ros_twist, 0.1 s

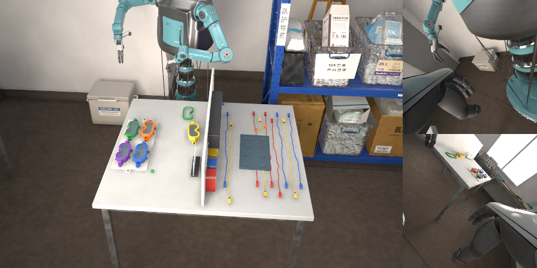R 359 -302 103, 0 0 -100, 70 71 0, 78, tips 15 0 125, 22 93 126, 4 93 126. L 262 128 93, 0 0 -100, -7 100 0, 30, tips 14 -25 125, 21 -70 125, 4 -69 125. Base. Camera 2100 1918 1483, -61 -51 -60, -64 76 1

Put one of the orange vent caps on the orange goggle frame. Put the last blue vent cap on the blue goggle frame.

right_twist: {linear: {x: 0.000, y: 0.000, z: 0.000}, angular: {x: 0.00, y: 0.00, z: 0.00}}
right_gripper: {position: 0.078}
right_thumb: {thumb_x: 0.000, thumb_y: 0.000, thumb_z: 0.000}
right_index: {index_x: 0.000, index_y: 0.000, index_z: 0.000}
right_middle: {middle_x: 0.000, middle_y: 0.000, middle_z: 0.000}
left_twist: {linear: {x: 0.000, y: 0.000, z: 0.000}, angular: {x: 0.00, y: 0.00, z: 0.00}}
left_gripper: {position: 0.029}
left_thumb: {thumb_x: 0.000, thumb_y: 0.000, thumb_z: 0.000}
left_index: {index_x: 0.000, index_y: 0.000, index_z: 0.000}
left_middle: {middle_x: 0.000, middle_y: 0.000, middle_z: 0.000}
cmd_vel: {linear: {x: -0.104, y: 0.039}, angular: {z: 0.11}}
